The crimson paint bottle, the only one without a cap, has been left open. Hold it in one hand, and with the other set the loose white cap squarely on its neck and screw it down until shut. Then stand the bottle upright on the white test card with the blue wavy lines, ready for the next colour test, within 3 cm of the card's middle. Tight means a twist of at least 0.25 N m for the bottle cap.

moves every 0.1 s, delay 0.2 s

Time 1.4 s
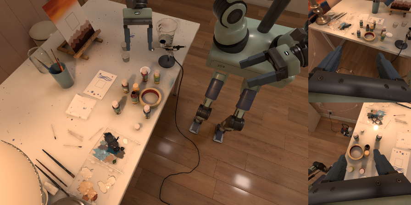C559 R488620375501580440400499496066e550536427 L572615344413549496507520598084e678539366

R486538478518513497493 L457526515507500515495e395497503
R484544475519514498500 L450531518508500518500
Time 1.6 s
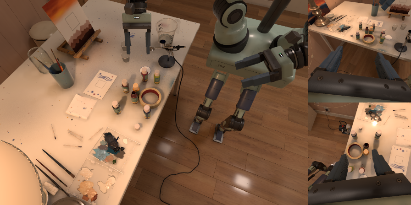C559 R487624373499584446400500501059e548537426 L567617346410544498507519598080e667536367

R486546476516512498493 L448533518509500519496
R490545480511509499500 L448533520509501519500
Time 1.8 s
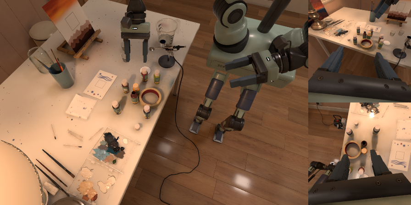C559 R484632368497590457400501510052e542540424 L559623349406535500505515599075e646537367

R494541485506505500495 L450532520509501519496
R497533490 L451531520509501518500
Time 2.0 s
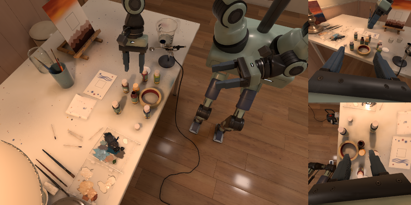C559 R482640364495593464401501516045e536543421 L549629352403524501504510599071e626544365

R499522494 L457528518508501516500
R500511497 L466522514506501513500e455545498
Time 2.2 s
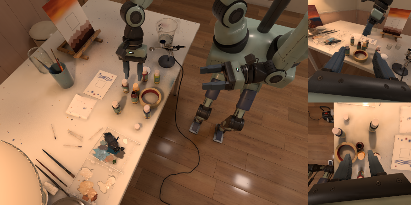C559 R482647362494594467402500517040e532546419 L540634355401513503504505600067e612553363

L477514510504500509500
L488507506
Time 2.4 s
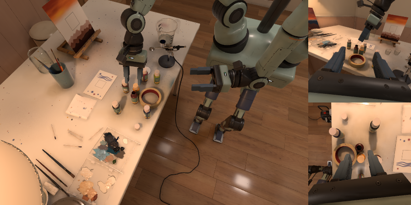C559 R482649361494594467402500517040e531547418 L534639358400505504504502600067e603562362

L495502503501500502500
hold
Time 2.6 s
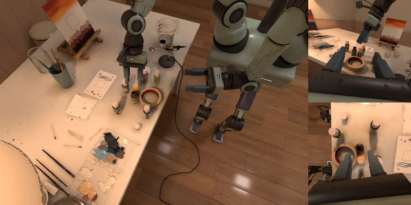C559 R482649361494594467402500518040e530548418 L531641359400501503503500600067e600566363

hold
hold
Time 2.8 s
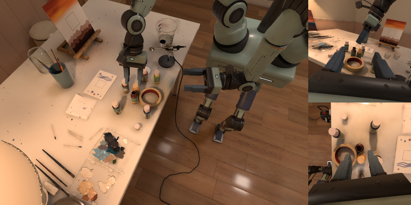C559 R482649361494594467402500518040e530548418 L530641359400500503503500600067e599567363

R500509497
R500518494500500500497 L500500500
R499526491
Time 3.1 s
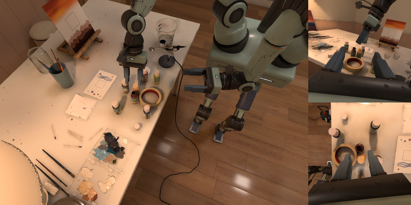C559 R482649361494594466402500518040e530548418 L530641359400500504504500600067e599567363

R498527490
R498525490
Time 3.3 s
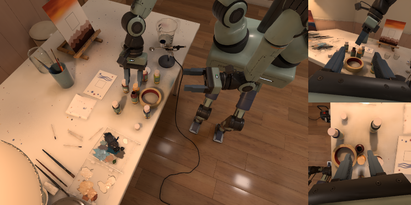C559 R482653360494594467402500517037e528550417 L531641359400500504504500600067e599567363

R499521492
R499514495
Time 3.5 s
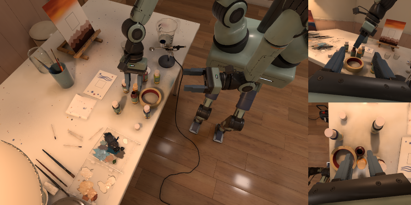C559 R481658358494594467402500517037e525553415 L530641359400500504504500600067e599567363

hold
hold
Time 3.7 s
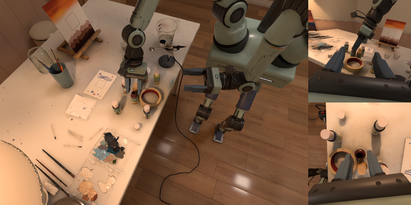C559 R481662357494594467402500517037e523554414 L530641359400500504504500600067e599567363

R500500500500500500493
hold
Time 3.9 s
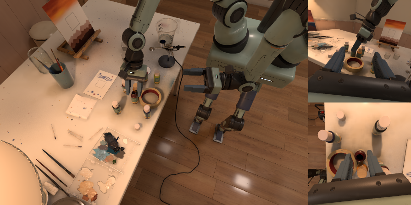C559 R481663357494594467402500517037e523555414 L530641359400500504504500600067e599567363

hold
R500499500500500500493
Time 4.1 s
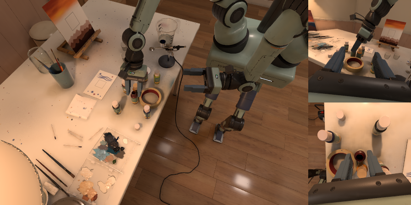C559 R481663357494594467402500518030e523555414 L530641359400500504504500600067e599567363

hold
R500500500500500500493
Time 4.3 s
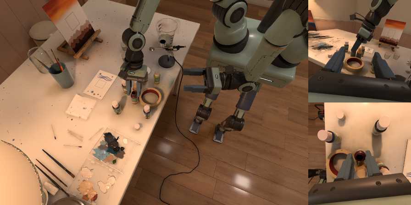C559 R481663357494594467402500517023e523555414 L530641359400500504504500600067e599567363

hold
R500500500500500500495
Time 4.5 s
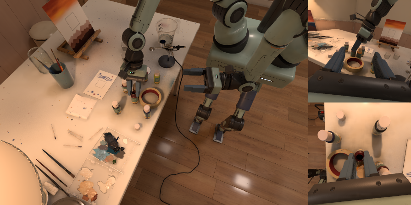C559 R481662357494594467402500518018e523555414 L530641359400500504504500600067e599567363

hold
hold
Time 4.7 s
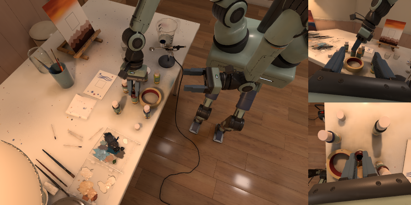C559 R481662357494594467402500518018e523555414 L530641359400500504504500600067e599567363

R500499500
R500490500
R500478500 L499500500500500500496
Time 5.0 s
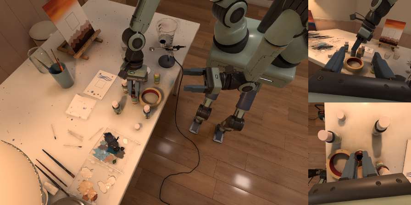C559 R481662357494594467402500518017e523555414 L530641359400500504504500600067e599567363

R500462500 L492501501
R501452500 L483503501500500500494
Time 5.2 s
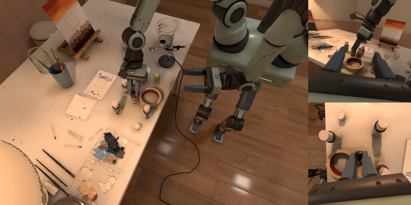C559 R481659357494594467402500518017e524553414 L530641359400500504504500600064e599567363

R505447501500499500500 L469505502
R512449502500497500500 L459506502500500500495
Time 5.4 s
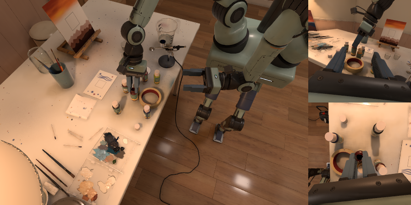C559 R481651357494594467402500518017e528550416 L528641359400500504504500600058e599567363

R527461506500493500500 L453506503e485515510
R540475508500490499500 L454507503e485516510
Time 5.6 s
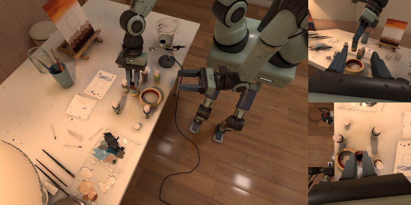C559 R483642357494594466401499517017e533546418 L521642359400500504504500600053e597569364

R542488509500490499500 L462506503e487514509
R534494507500492499500 L472505502e491511506
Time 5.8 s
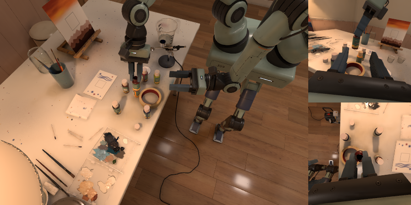C559 R489637358496594466401499511017e539542421 L513643360400500504504500600053e594572366

R520498504 L484502501
L493502500500500500497
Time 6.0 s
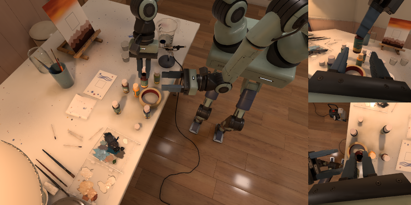C559 R496635360498594466400500506017e543539423 L507644360400500504504500600053e592574367

R502500500500499500500
hold
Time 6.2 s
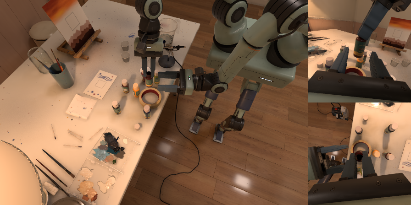C559 R498635360499594466400500504017e544539423 L505644360400500504504500600050e591575367

hold
hold
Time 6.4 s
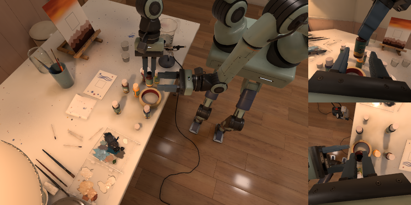C559 R498635360499594466400500503017e544539423 L505644360400500504504500600050e591575367

hold
L492500501
L484500501
L474500502
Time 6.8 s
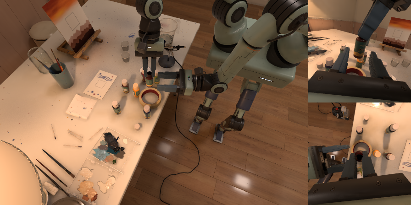C559 R498635360499594466400500503017e544539423 L505644360400500504504500600050e591576367

L471501502
L472501502
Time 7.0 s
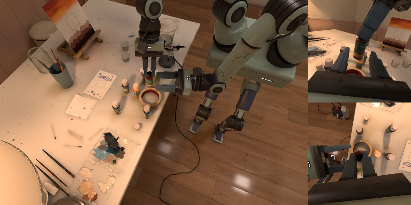C559 R498635360499594466400500503017e544539423 L502644360400499504504500600050e590577367

L477501502
L486501501
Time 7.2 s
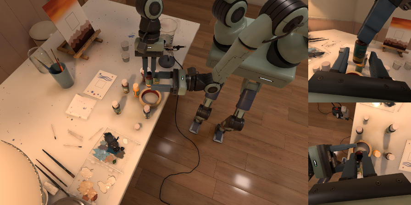C559 R498635360499594466400500503017e544539423 L497644361400499504504500600050e589579368

L494500500500500499493
hold
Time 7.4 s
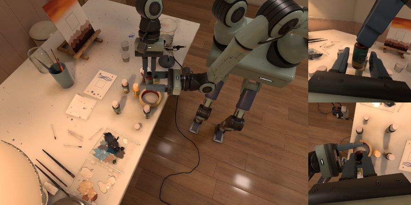C559 R498635360499594466400500503017e544539423 L493645361400499504504500600050e588581368

L500500500500500500500
L500500500500500500493
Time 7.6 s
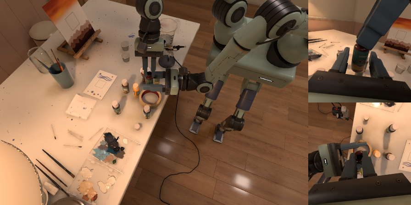C559 R498635360499594466400500503017e544539423 L492645361400500504504500600042e588581368

hold
L500500500500500500493
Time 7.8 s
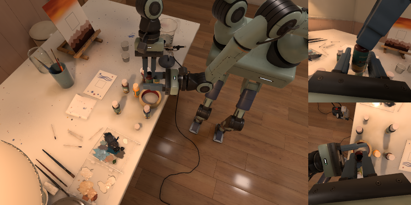C559 R498635360499594466400500503017e544539423 L492645361400500504504500600035e588581368

L500500500
L500500500500500500493
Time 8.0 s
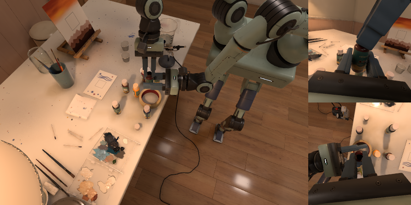C559 R498635360499594466400500503017e544539423 L492645361400500504504500600031e588581368

hold
L500500500500500500493
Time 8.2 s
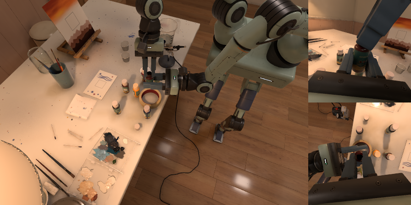C559 R498635360499594466400500503017e544539423 L492645361400500504504500600031e588581368

R501500500500501500515
hold
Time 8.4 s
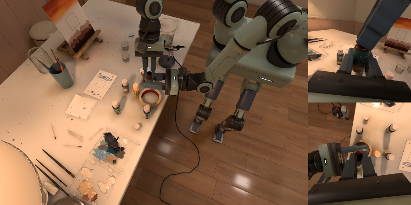C559 R498635360499594466400500503017e544539423 L492645361400500504504500600031e588581368

R500500500500500500500
hold
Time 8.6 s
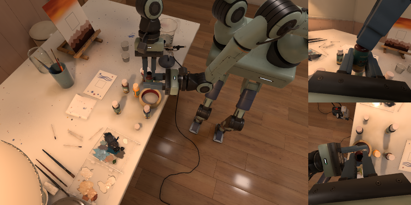C559 R498635360499594466400500504032e544539423 L492645361400500504504500600030e588581368

R500499500500499500504
R500491499502493500500
